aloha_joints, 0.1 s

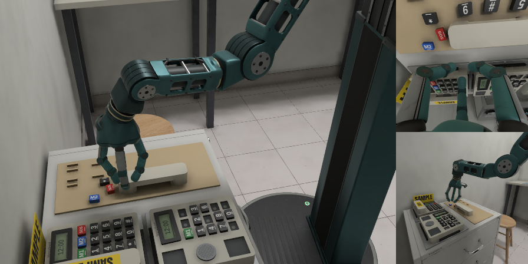R joints -26 29 71 -18 -71 -125, 542 234 83, -5 25 -97, -91 38 15, 28, tips 0 -22 152, 19 11 153, -19 11 152. Torso joints 676. Base. Camera 411 914 696, -4 -81 -58, -100 5 0
[-0.462, 0.498, 1.242, -0.314, -1.247, -2.175, 0.19, 0.000, -0.022, 0.152, 0.019, 0.011, 0.153, -0.019, 0.011, 0.152, 0.676, 0.000, 0.000, 0.000]

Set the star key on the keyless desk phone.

[-0.321, 0.558, 1.119, -0.177, -1.118, -2.335, 0.19, 0.000, -0.022, 0.152, 0.019, 0.011, 0.152, -0.019, 0.011, 0.152, 0.676, 0.000, 0.000, 0.000]
